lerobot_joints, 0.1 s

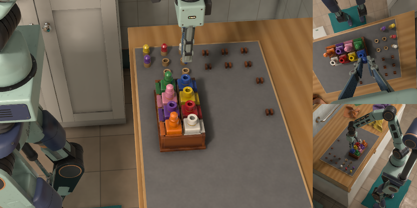R joints 17 26 30 110 -17 48 21, 478 60 176, 0 0 -100, -1 100 0, 17. Torso joints 419. Base. Camera 333 -857 1037, 5 65 -76, 100 -8 0
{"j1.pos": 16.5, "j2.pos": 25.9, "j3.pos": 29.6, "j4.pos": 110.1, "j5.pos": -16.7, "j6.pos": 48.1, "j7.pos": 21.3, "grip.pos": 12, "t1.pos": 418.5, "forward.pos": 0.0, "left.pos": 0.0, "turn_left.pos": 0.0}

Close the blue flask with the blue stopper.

{"j1.pos": 19.6, "j2.pos": 25.4, "j3.pos": 31.1, "j4.pos": 110.2, "j5.pos": -17.3, "j6.pos": 49.1, "j7.pos": 20.1, "grip.pos": 7, "t1.pos": 417.6, "forward.pos": 0.0, "left.pos": 0.0, "turn_left.pos": 0.0}
